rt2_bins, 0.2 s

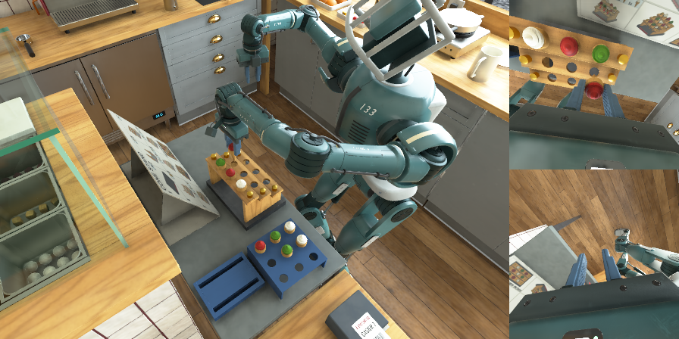R 332 -394 218, 1 0 -100, -100 -7 -1, 29. L 475 -73 196, 1 0 -100, 40 -92 0, 32. Base. Camera 574 653 966, -14 -62 -77, -97 24 -1

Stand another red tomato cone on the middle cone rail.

0 128 128 128 128 128 128 188 130 128 107 127 130 128 182 128 128 128
